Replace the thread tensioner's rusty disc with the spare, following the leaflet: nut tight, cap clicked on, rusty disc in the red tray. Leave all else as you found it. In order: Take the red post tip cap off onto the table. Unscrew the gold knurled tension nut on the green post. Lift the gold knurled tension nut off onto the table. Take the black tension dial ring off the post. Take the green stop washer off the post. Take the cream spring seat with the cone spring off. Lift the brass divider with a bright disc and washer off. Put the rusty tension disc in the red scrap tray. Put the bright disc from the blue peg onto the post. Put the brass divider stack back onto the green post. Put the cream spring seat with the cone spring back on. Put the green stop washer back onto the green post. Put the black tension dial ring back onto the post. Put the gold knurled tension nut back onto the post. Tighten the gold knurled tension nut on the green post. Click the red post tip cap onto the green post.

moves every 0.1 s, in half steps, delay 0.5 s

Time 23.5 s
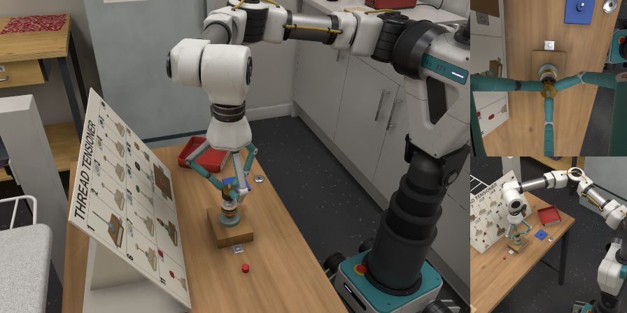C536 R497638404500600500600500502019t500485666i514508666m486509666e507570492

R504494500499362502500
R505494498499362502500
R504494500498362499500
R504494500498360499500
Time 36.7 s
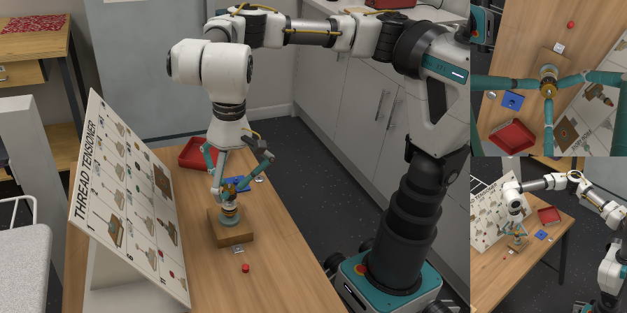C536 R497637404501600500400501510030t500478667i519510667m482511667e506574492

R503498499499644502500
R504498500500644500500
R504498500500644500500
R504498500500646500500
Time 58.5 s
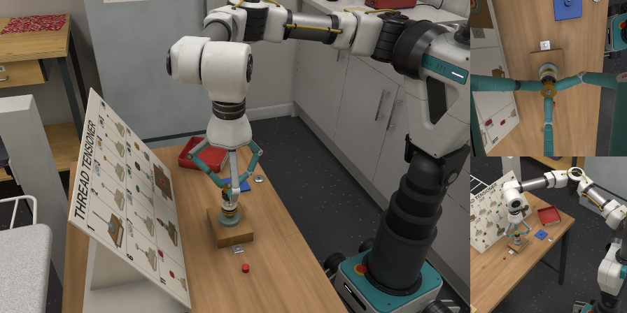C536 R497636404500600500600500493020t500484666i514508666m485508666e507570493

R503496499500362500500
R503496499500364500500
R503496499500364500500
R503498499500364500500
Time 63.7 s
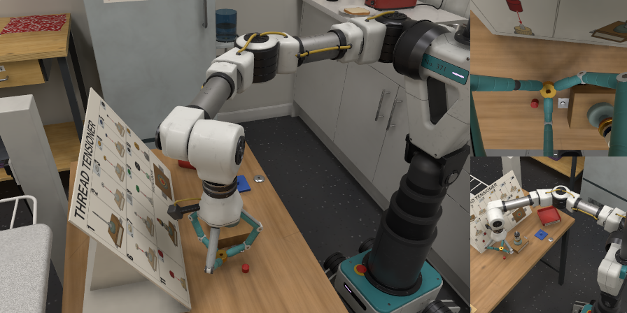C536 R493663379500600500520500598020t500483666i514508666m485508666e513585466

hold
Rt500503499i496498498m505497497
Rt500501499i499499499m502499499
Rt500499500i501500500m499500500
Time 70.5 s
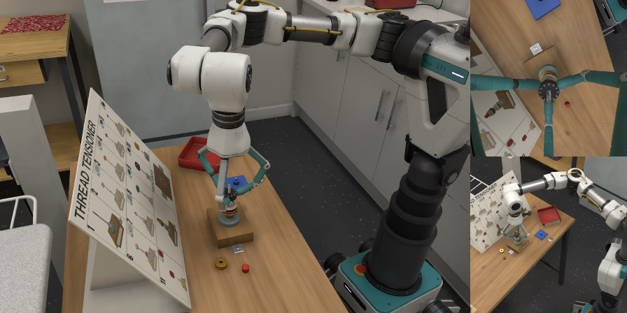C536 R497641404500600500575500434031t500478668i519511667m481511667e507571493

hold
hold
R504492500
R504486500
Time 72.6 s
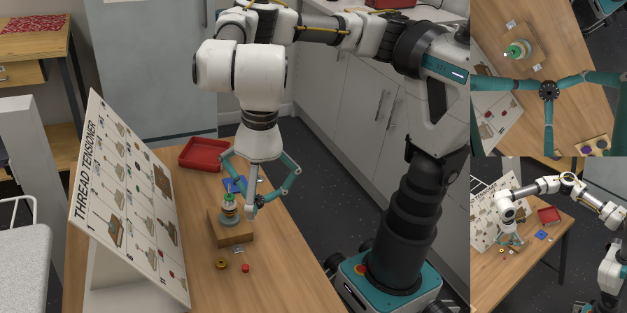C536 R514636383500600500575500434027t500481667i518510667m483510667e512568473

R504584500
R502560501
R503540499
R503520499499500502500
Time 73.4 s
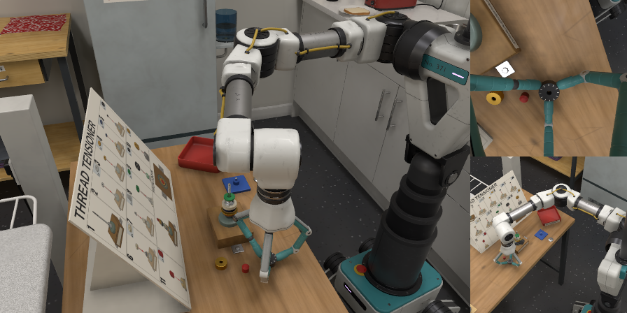C536 R517665379500600500575500434027t500481667i517511667m483510667e512582468

Rt500502499i496498498m504498498
Rt500501500i499500500m501500500
Rt500499500i501500500m499500500
Rt500498500i501501500m499501500
Rt500497500i502501500m498501500
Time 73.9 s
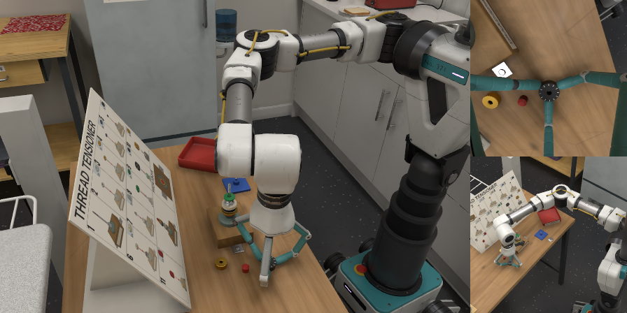C536 R517665379500600500575500434027t500481667i517511667m483510667e512583467

Rt500497500m498501500
Rt500497500i503502500m497502500
Rt500497500i502501500
hold
Ri501500500
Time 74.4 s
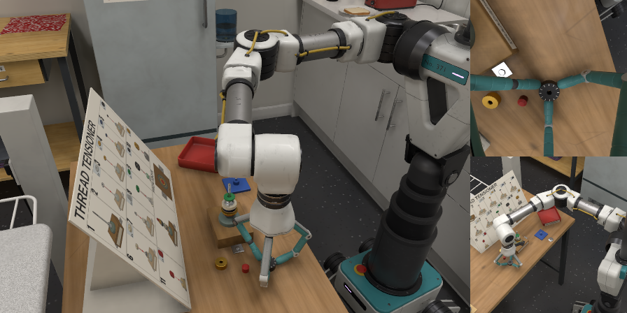C536 R517665379500600500575500434032t500478667i519512668m481511668e512583467

R502490501
R502476501
R502450501
R503424499
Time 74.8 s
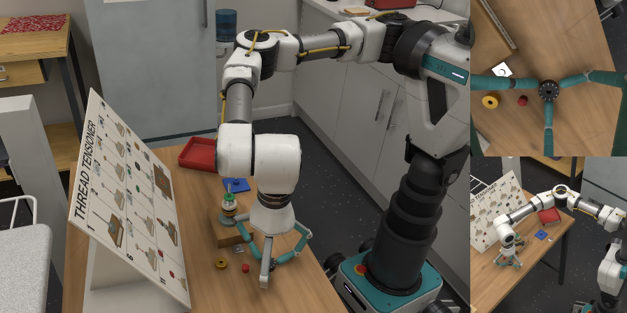C536 R517665379500600500575500434039t500474667i522513668m478513668e512583467

R502398501
R501380503
R492376514
R480380528
R462398549
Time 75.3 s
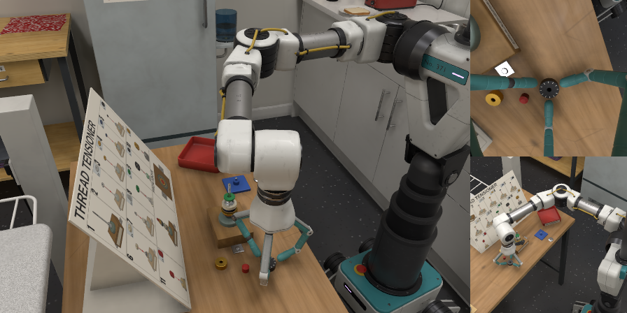C536 R517661379500600500575500434039t500474667i522513668m478513668e512579468

R445420572
R434444588
R429462594
R435476586
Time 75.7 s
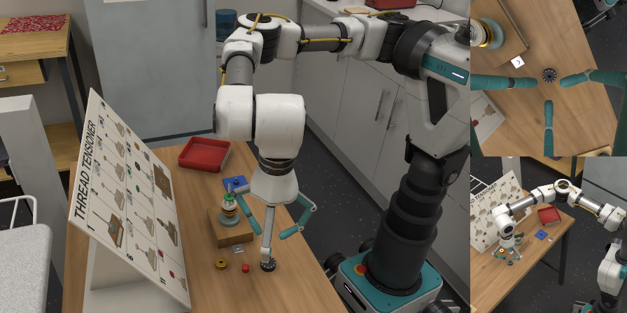C536 R515640381500600500575500434039t500474667i522513668m478513668e512570470

R445490571
R462512549
R480538528
R493556512
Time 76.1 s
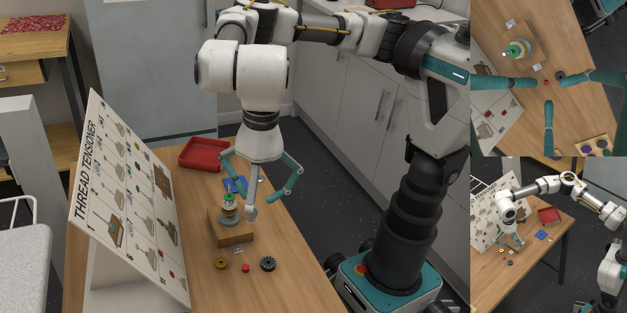C536 R505629394500600499575500434039t500474667i522513668m478513668e509565483

R498564504
R502558501
R502544501
R503526499
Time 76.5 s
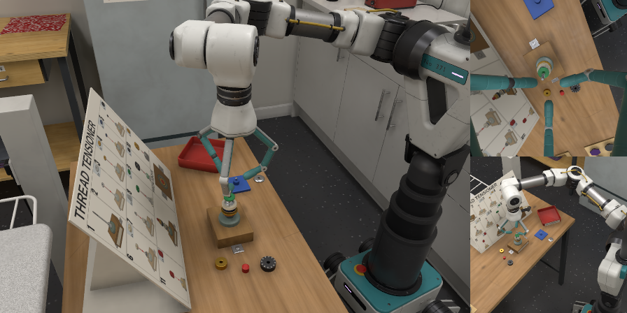C536 R498629403500600499575500434039t500474667i522513668m478513668e507566492

R503512499
hold
hold
hold
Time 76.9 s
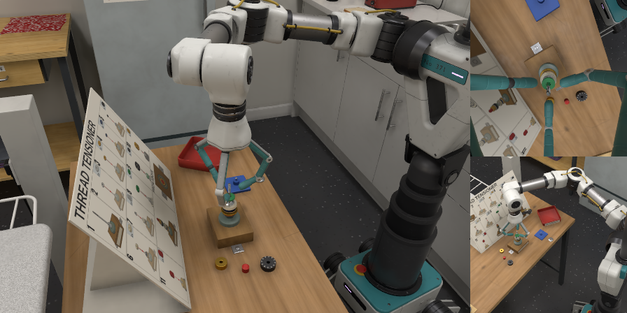C536 R497639404500600500575500434039t500474667i522513668m478513668e507571493

Rt500503500i498498500m502498500
Rt500508500i493495500m507495500
Rt500512500i490494500m510494500
Rt500507500i494497500m506497500
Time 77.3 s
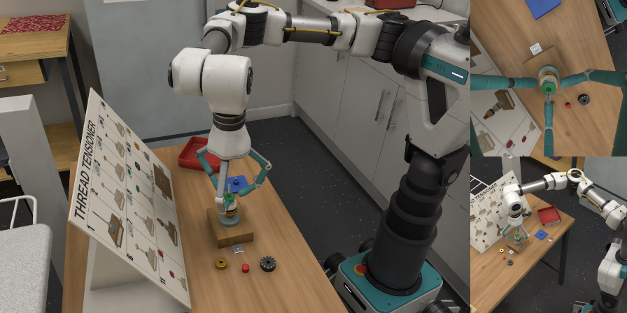C536 R497642404500600500575500434039t500474667i522513668m478513668e506572493

Rt500503499i496498498m504498498
Rt500502498i495498497m505498497
Rt500504498i494497497m506497497
hold
hold
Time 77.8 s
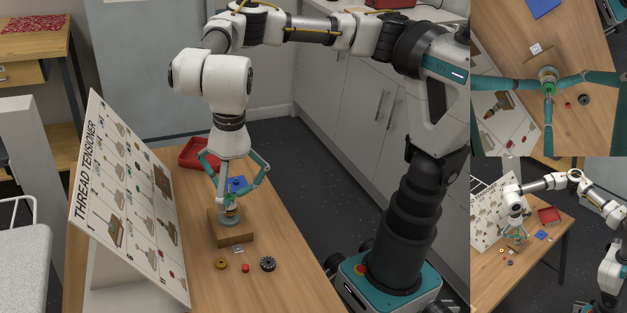C536 R497642404500600500575500434020t500485667i515508668m485508668e506572493

R503500499t500503498i494497497m506497497
Rt500504498i493496497m507496497
Rt500505498i492496496m508496496
hold
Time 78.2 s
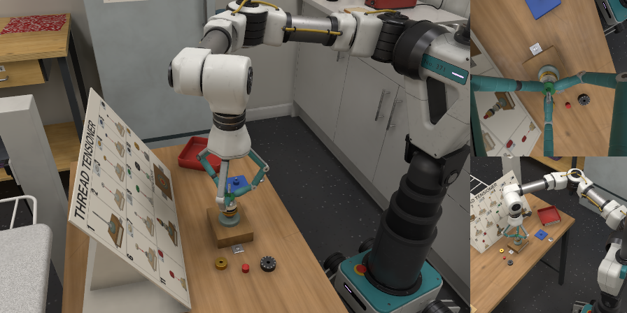C536 R497642404500600500575500434017t500486666i514508667m486508667e506572493

Rt500506497i491495495m509495495
hold
R503498499t500507496i489494494m511494494
R503492499
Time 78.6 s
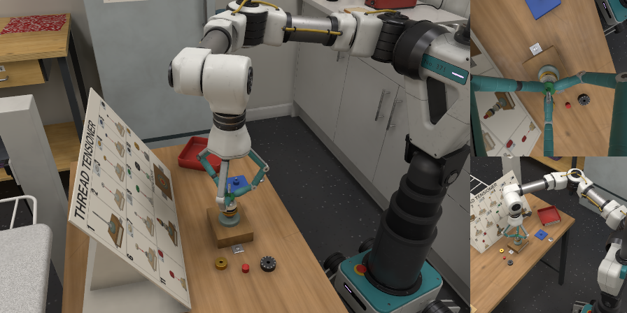C536 R497642404500600500575500434017t500486666i514508667m486508667e506572493

R503484499
R503472499
R503460499
R503450499
R502446501
R498442504
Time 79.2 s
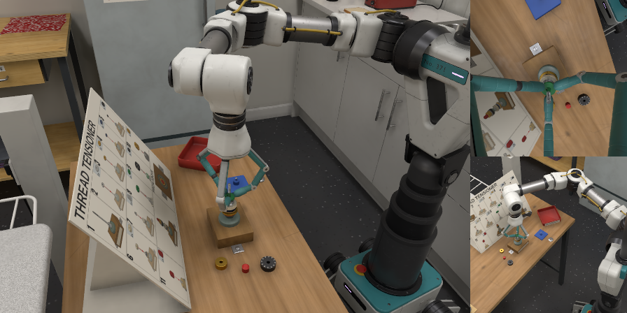C536 R497642404500600500575500434017t500486666i514508667m486508667e507572493

R488450513
R473468528
R455492546e497496538
R437510565
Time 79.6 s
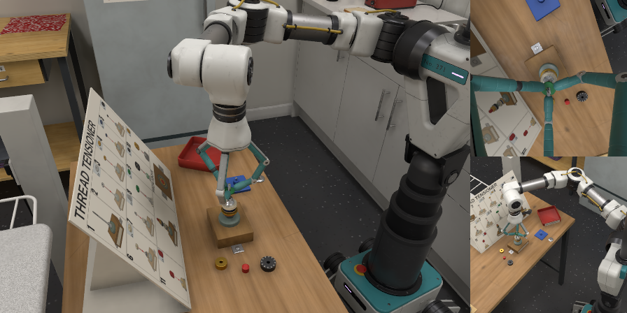C536 R497636404500600500575500434017t500486666i514508667m486508667e507569492

R429532574
R430556571
R444580557
R464600535
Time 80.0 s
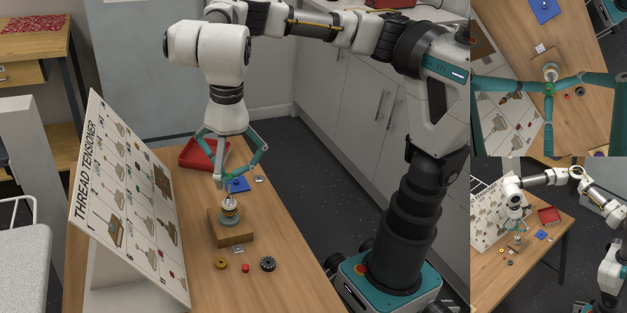C536 R493629408500600500575500434017t500486666i514508667m486508667e507566495

R484610519
R495614507
R501606503
R502590501
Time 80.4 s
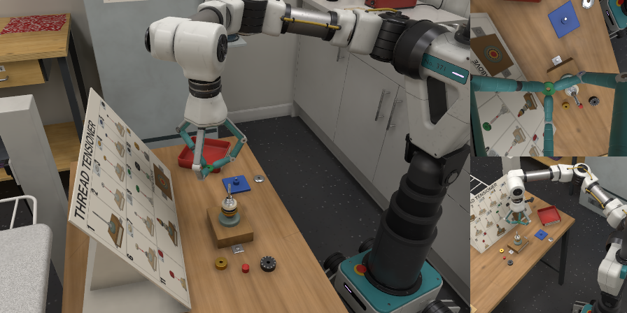C536 R481637419500600500575500434017t500486666i514508667m486508667e506570505

R504568500
R503548499
R503528499
R503514499
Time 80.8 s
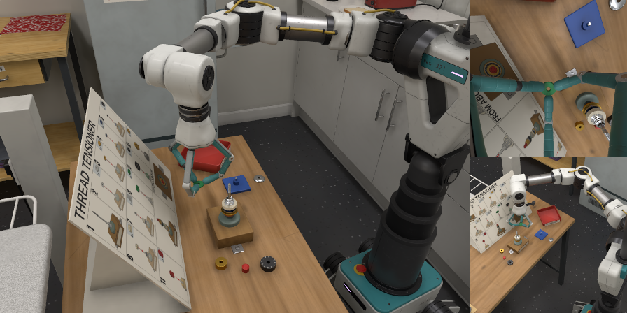C536 R479653422500600500575500434017t500486666i514508667m486508667e505579507

hold
hold
hold
Rt500506497i491495495m509495495
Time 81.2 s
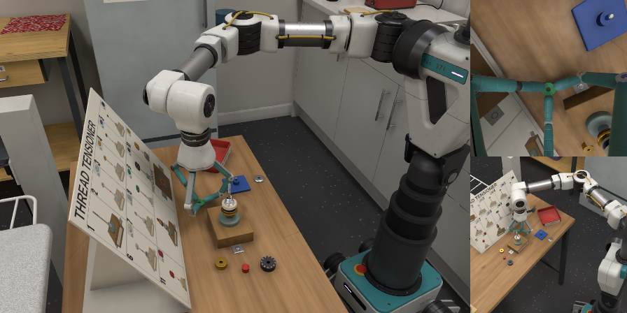C536 R479665422500600500575500434017t500486666i514508667m486508667e505583506

Rt500502499i497498499m503498499
Rt500499500i501500500m499500500
Rt500498500i501501500m499501500
Rt500498500i502501500m498501500
Rt500497500i503502500m497502500
Rt500494500i505503500m495503500
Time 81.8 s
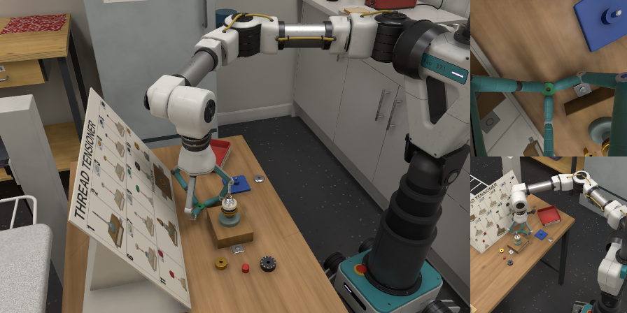C536 R479665422500600500575500434017t500486666i514508667m486508667e505584506

Rt500490501i508505500m492505500
Rt500491501
Rt500495501
R503494499t500498501
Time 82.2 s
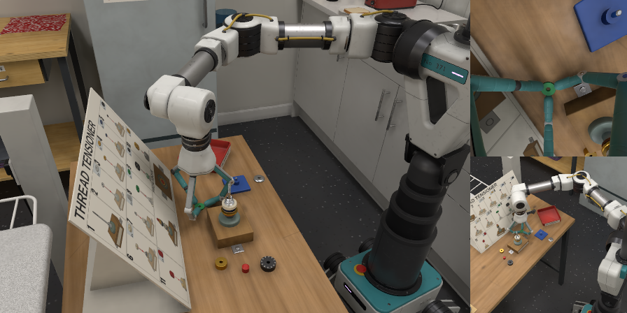C536 R479665422500600500575500434022t500484666i516509667m484509667e505584506

R503482499
R503462499
R503432499
R503406499
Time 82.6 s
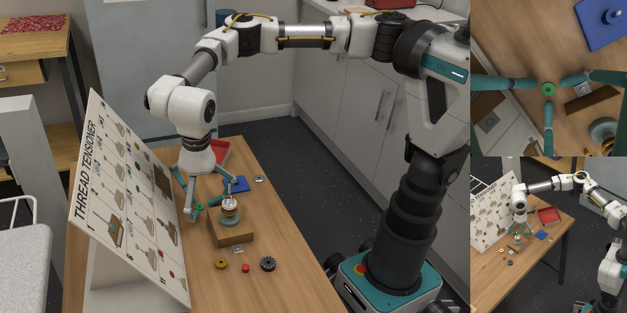C536 R479665422500600500575500434041t500473667i523514667m477514667e505584507

R505384498
R509372495e504438495
R523374481
R539384464
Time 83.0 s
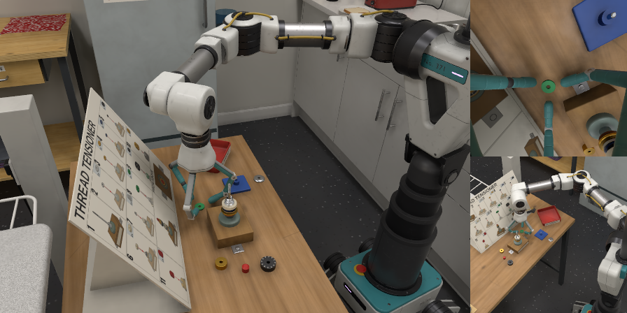C536 R479659422500600500575500434042t500473667i524514667m476514667e505582507

R560410443
R576434425
R579458424
R571476432
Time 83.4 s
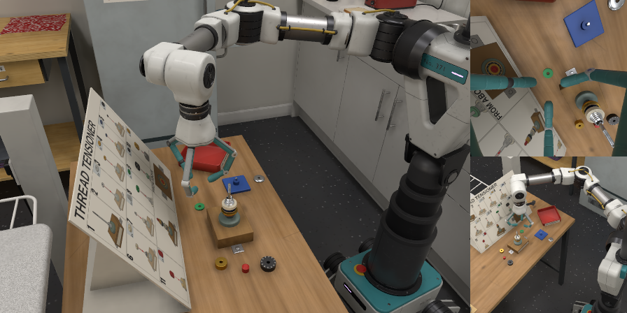C536 R480642421500600499575500434042t500473667i524514667m476514667e506572506

R554504453
R535532471
R519558486
R509572495
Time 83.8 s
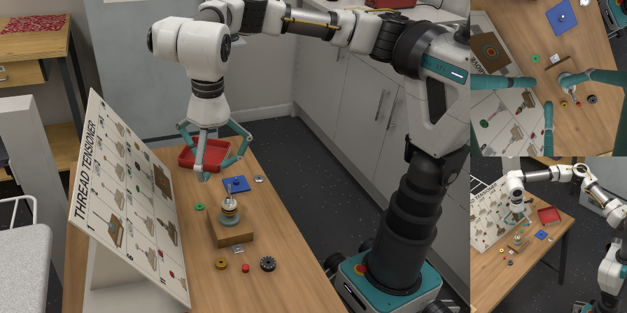C536 R491629409500600500575500434042t500473667i524514667m476514667e507566497

R503576497
R503572499
R503554499
R504538500
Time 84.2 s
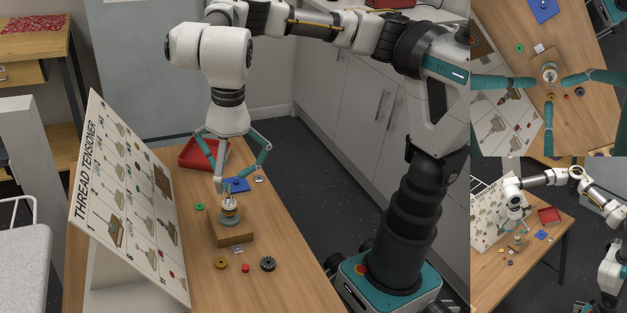C536 R497633404500600500575500434042t500473667i524514667m476514667e507567492

R503520499
hold
hold
hold
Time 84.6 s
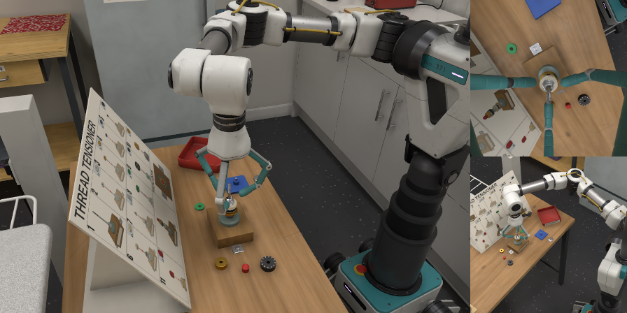C536 R497645404500600500575500434042t500473667i524514667m476514667e506573493

hold
Rt500506500i496497500m504497500
Rt500511500i491495500m509495500
Rt500502499i497498499m503498499
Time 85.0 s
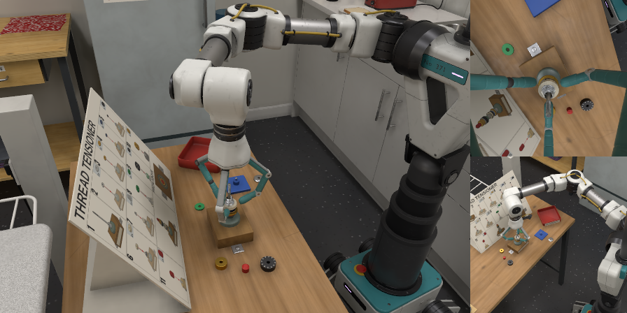C536 R497648404500600500575500434042t500473667i524514667m476514667e506574493

Rt500499500i500500501m501500500
Rt500503499i497498499m502499499
Rt500508497i493496497m507496497
Rt500510496i490494495m510494496
hold
Rt500508496
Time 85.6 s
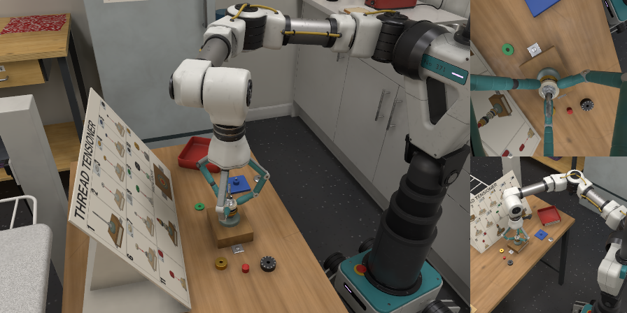C536 R497648404500600500575500434032t500477667i519511667m481511667e506574493

hold
Rm509495496
hold
hold
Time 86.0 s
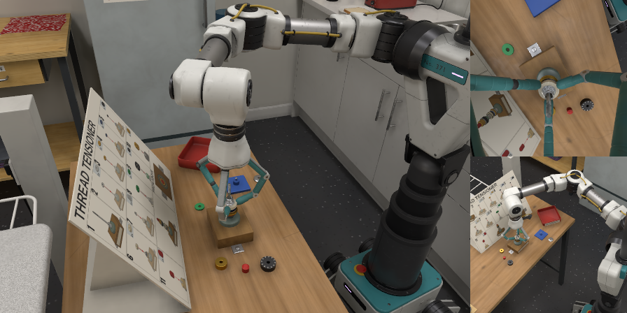C536 R497648404500600500575500434027t500481667i517510667m483510666e506574493

R503492499
R503486499
R503474499
R504464500
R504452500
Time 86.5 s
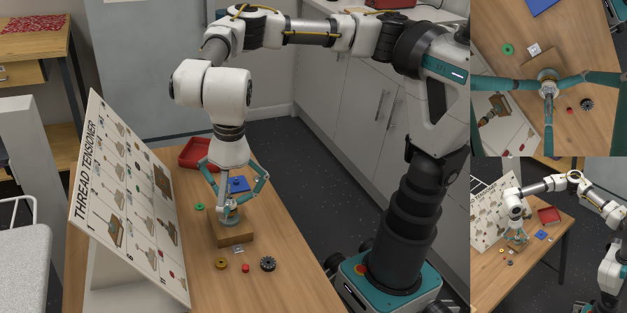C536 R497648404500600500575500434026t500481667i517510667m483510667e506574493

R503444499
R503438499
R504436500
R507436503
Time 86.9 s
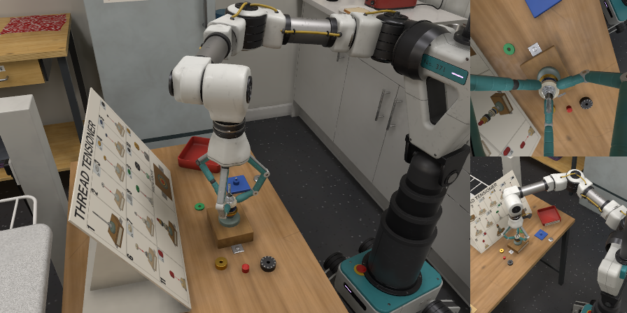C536 R497645404500600500575500434026t500481666i517510667m483510667e506573493

R515438511
R532452528
R551470549
R572492568e498492573
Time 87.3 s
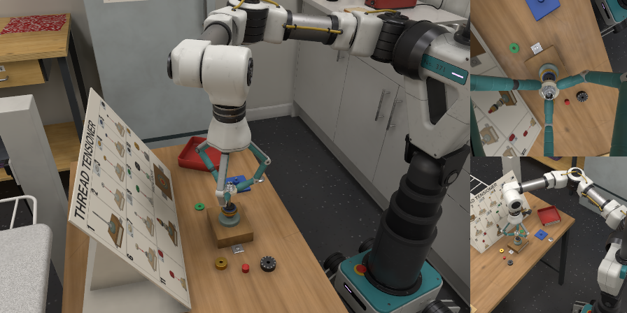C536 R497634404500600500575500434026t500481666i517510667m483510667e507569493

R582512579
R574542571
R559570557t500507497m509495495
R536596534
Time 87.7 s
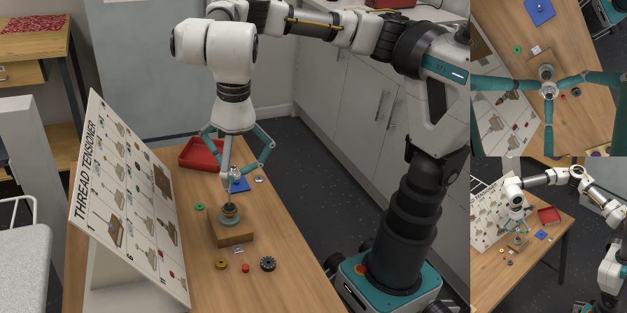C536 R502627409500600500575500434026t500481666i517510667m483510667e507565496

R519610516
R511616505
R506616500
R504606500
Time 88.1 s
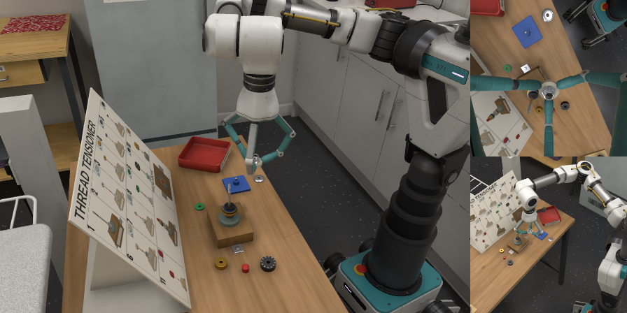C536 R513635420499600499575500434026t500481666i517510667m483510667e507566508

R503590499
R503564499500500500500
R502544501
hold
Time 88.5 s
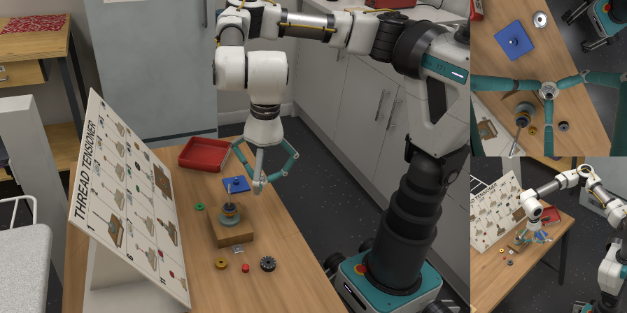C536 R514651422500600500575500434026t500481666i517510667m483510667e506576510

hold
hold
hold
R503498499t500505498i493496497m508497496
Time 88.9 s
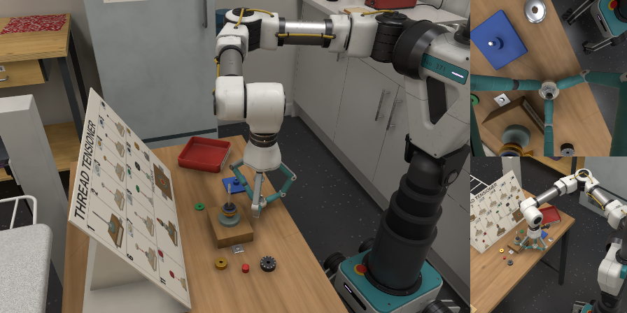C536 R514665422500600500575500434026t500481666i517510667m483510667e505582509

Rt500502499i498499499m503499499
Rt500499500i501500500m499500500
Rt500499500i501500500
Rt500498500i501501500m498500500
Rt500498500i502501500m498501500
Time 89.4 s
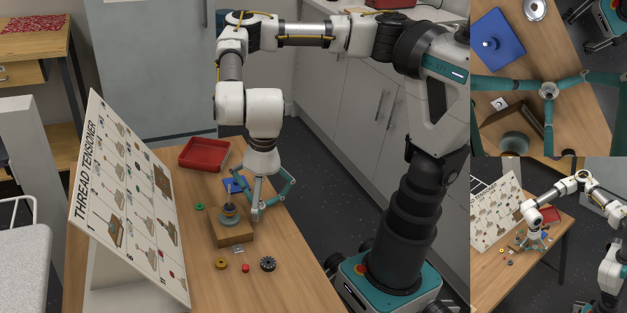C536 R514665422500600500575500434026t500481666i517510667m483510667e505583509

Rt500494500i505503500m495503500
Rt500493500i506503500m494504500
hold
hold
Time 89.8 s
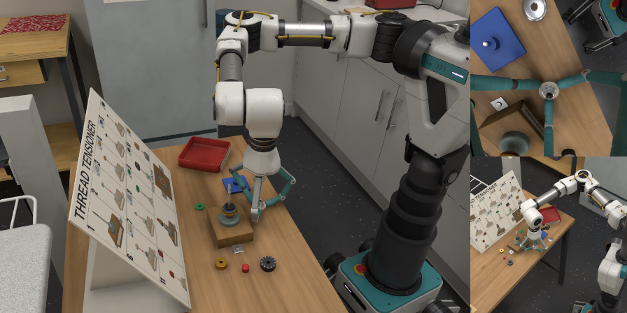C536 R514665422500600500575500434030t500479667i519511667m482511667e505583509

R503496499
R503482499
R503464499
R503434499e501466507
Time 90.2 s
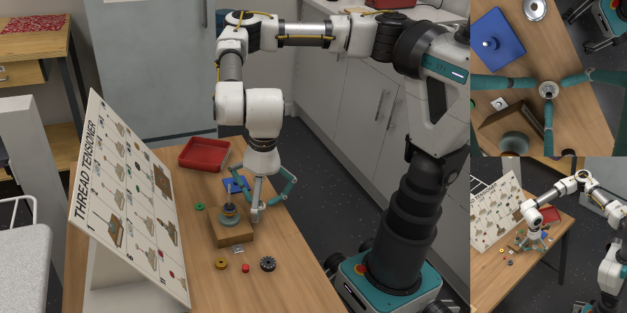C536 R514665422500600500575500434044t500472667i525514667m476515667e505583509

R503408499e503452510
R503384499
R503372499
R497368492
R487376484
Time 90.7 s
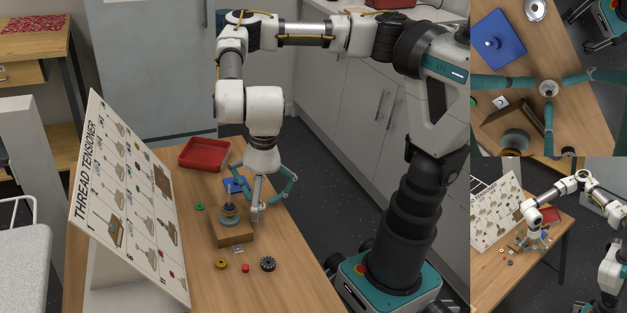C536 R514662422500600500575500434045t500471667i526515667m475515667e506581510

R469398464
R449426445
R434456428
R426480422
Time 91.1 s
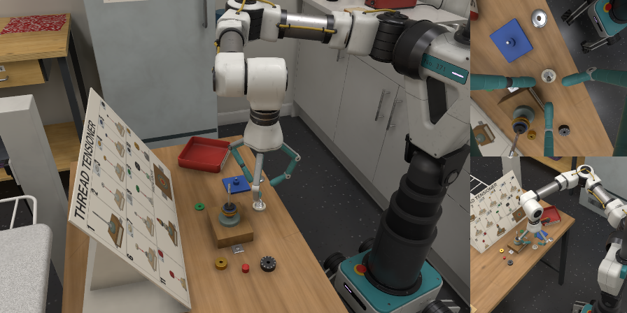C536 R514644421500600500575500434045t500471667i526515667m475515667e506571510

R437502433
R452522448
R472544469
R487564484
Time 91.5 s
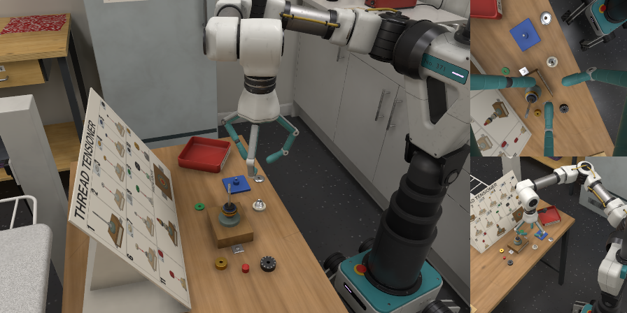C536 R508629416500600500575500434045t500471667i526515667m475515667e507565502

R496576494
R501582498
R502578501
R504572500
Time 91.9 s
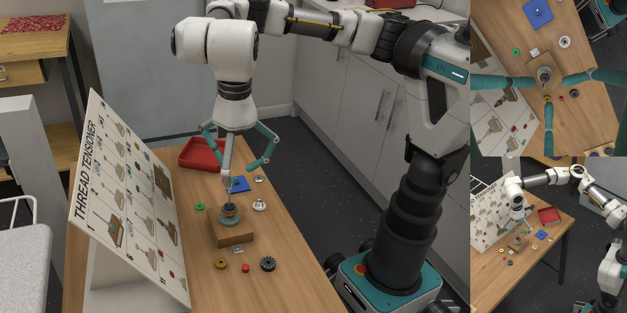C536 R498629405501600501575500434045t500471667i526515667m475515667e507566492

R504554500
R504538500
R503520499
hold
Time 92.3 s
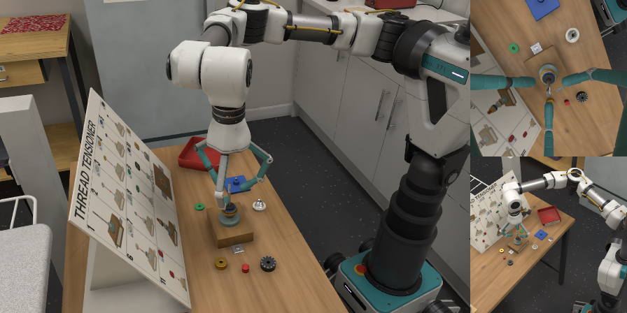C536 R497643404500600500575500434045t500471667i526515667m475515667e506573492

hold
hold
hold
Rt500505500i495497500m504497500
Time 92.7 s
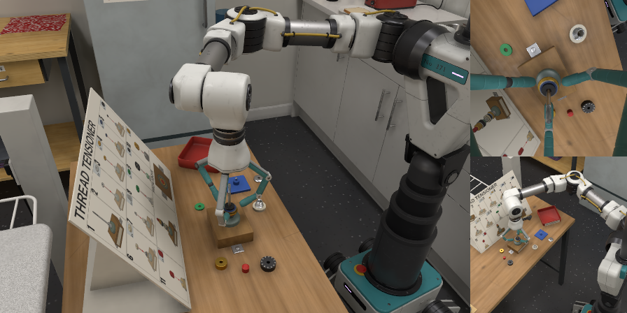C536 R497651404500600500575500434045t500471667i526515667m475515667e506577493

Rt500510500i490494500m509494500
Rt500507500i494497500m506496500
Rt500503499i496498498m504498498
Rt500507495i490494494m509495495
Rt500505496i493495495m507496496
